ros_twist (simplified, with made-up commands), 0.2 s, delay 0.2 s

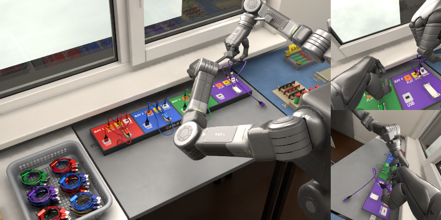R 589 -77 173, -28 0 -96, -1 100 0, 3, tips 17 33 107, 18 57 109, 7 45 62, -10 43 56, -22 42 51. L 639 42 107, 12 -41 -90, -99 1 -14, 6, tips 17 -32 106, 18 -63 108, 6 -44 74, -10 -40 66, -21 -39 60. Base. Camera -462 888 1160, 64 -38 -67, -51 -86 0

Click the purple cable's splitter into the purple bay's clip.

right_twist: {linear: {x: -0.007, y: 0.002, z: -0.005}, angular: {x: -0.02, y: -0.28, z: 0.00}}
right_gripper: {position: 0.000}
right_thumb: {thumb_x: 0.002, thumb_y: 0.007, thumb_z: -0.004}
right_index: {index_x: 0.003, index_y: -0.012, index_z: -0.006}
right_middle: {middle_x: 0.000, middle_y: 0.000, middle_z: 0.000}
right_ring: {ring_x: 0.000, ring_y: 0.000, ring_z: 0.000}
right_little: {little_x: 0.000, little_y: 0.000, little_z: 0.000}
left_twist: {linear: {x: 0.000, y: 0.002, z: 0.000}, angular: {x: 0.00, y: 0.00, z: 0.00}}
left_gripper: {position: 0.006}
left_thumb: {thumb_x: 0.000, thumb_y: 0.000, thumb_z: 0.000}
left_index: {index_x: 0.000, index_y: 0.000, index_z: 0.000}
left_middle: {middle_x: 0.000, middle_y: 0.000, middle_z: 0.000}
left_ring: {ring_x: 0.000, ring_y: 0.000, ring_z: 0.000}
left_little: {little_x: 0.000, little_y: 0.000, little_z: 0.000}
cmd_vel: {linear: {x: 0.000, y: 0.000}, angular: {z: 0.00}}
